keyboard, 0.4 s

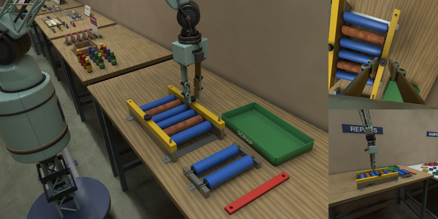R 64 597 1039, 0 100 0, 80 0 60, 43. Base. Camera 715, -5 54 84, 100 10 0

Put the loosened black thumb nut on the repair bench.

> f1 e36
